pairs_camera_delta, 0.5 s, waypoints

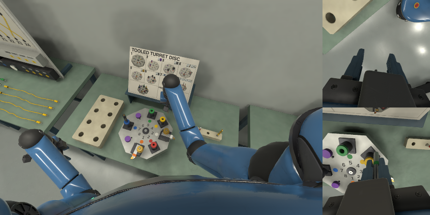R 42 -2 836, -1 49 87, 100 5 -2, 13. L -484 235 731, 0 52 85, 44 76 -47, 52. Base. Head -11 58. Camera 1742, 0 -53 -85

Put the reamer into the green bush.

R: position x=-97 y=-22 z=+13 rotation rx=-2.1 ry=+0.3 rz=-0.2 grip=-7 | L: position x=+0 y=+0 z=+0 | base forward=+0 left=+0 turn_left=+0.0 | head pan=+0.1 tilt=+0.0
